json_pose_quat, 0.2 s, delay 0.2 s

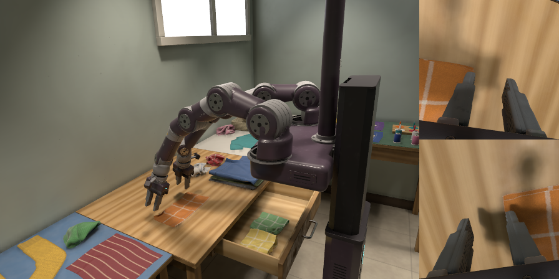R 602 -28 839, 25 -13 -96, -97 1 -25, 42. L 600 191 840, 24 23 -94, 97 1 25, 36. Base. Camera -225 917 1485, 53 -78 -32, -84 -54 -7
{"right": {"position": [0.602, -0.028, 0.839], "rotation": [0.046, -0.689, 0.710, -0.134], "gripper": 0.042}, "left": {"position": [0.600, 0.191, 0.840], "rotation": [0.007, 0.683, 0.710, 0.172], "gripper": 0.036}, "base": [0.000, 0.000, 0.000]}

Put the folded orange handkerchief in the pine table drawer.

{"right": {"position": [0.587, -0.035, 0.857], "rotation": [0.045, -0.628, 0.769, -0.108], "gripper": 0.048}, "left": {"position": [0.591, 0.206, 0.863], "rotation": [0.007, 0.690, 0.712, 0.133]}}
